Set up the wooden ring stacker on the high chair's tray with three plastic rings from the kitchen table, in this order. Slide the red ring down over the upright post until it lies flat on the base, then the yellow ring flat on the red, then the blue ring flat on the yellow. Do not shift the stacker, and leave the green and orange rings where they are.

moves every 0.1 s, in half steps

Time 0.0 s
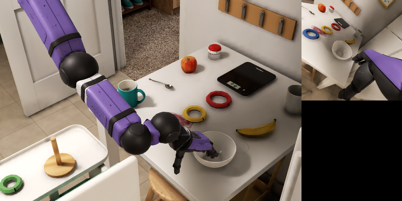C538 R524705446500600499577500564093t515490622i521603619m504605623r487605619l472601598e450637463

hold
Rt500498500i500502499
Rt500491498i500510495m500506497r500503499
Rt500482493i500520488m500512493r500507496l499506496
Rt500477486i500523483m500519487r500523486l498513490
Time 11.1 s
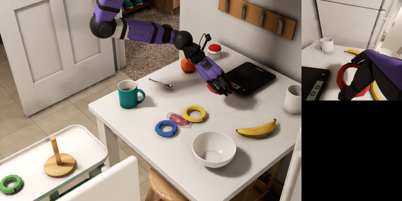C538 R565720566550586515541492409093t515488621i521595622m504603623r488603619l472594602e451661574

R481414448499518504500
R473432428499526504500
R464456415497530503500t498506500r501494502
R457478406497534503500
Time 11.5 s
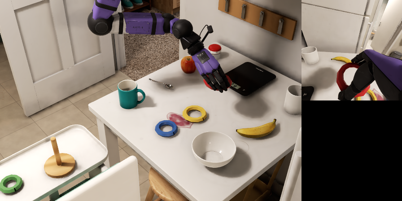C538 R558707550549587505524492403093t515488621i521595622m504603623r488603619l472594602e448660579

R446492405499536504500
R443498408499536504500
R438500411499536504500
R438500413499536504500
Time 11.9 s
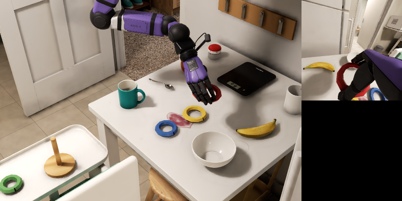C538 R546707530546588492498492400093t515488620i521595622m504603623r488603619l472594602e448661591

R432500417499536504500
R427500420499536502500
R421502424499536502500
R418502428499536502500
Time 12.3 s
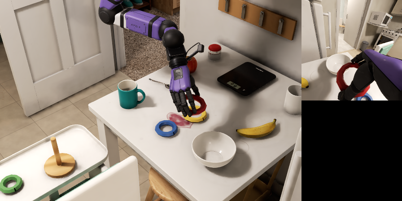C538 R530707513541589481473492404093t515488620i521595622m504603623r488603619l472594602e455662603

R417500431499536502500
R414500435499536502500
R410500440499536502500
R407500443499536502500
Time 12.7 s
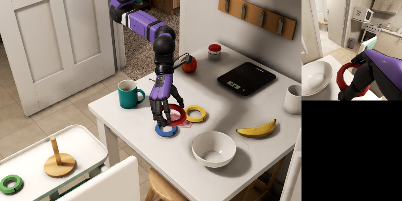C538 R511707499534589471449492414093t515488620i521595622m504603623r488603619l472594602e465664608

R405500449499536502500
R405500450500534500500
R400502457500534500500
R399500461498536499500
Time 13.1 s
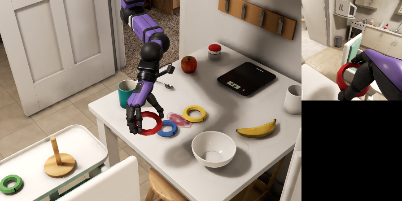C538 R489707489526589464429492430093t515488620i521595622m504603623r488603619l472594602e476666607

R398500465497536501500
R397500469497536501500
R395500475498536499500t499506501i499499500r500495501
R393500480496536499500
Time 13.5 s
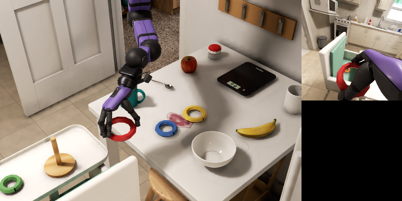C538 R467707483517589457413492451093t516488620i521595622m504603623r488603619l472594602e483667601

R394500485496534499500
R392502489496534499500
R392500495496536501500
R393500499494536500500
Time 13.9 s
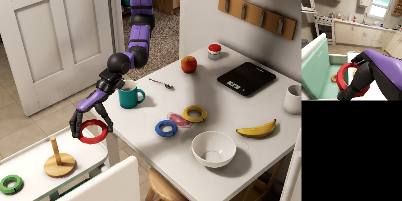C538 R443707481505587451404492474093t516488621i521595622m504603623r487602619l472594602e486668593

R393500506494534500500
R394502508494534500500t497507501i500499500m501491501r501495501
R401502512494532500500
R412502514492530499500
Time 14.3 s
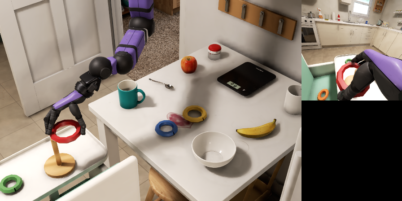C538 R421707483494584447400492498093t516488621i521595622m504603623r488602619l472594602e486669585

R432502514491522501500
R456504511493514502500
R479504508497508501500
hold
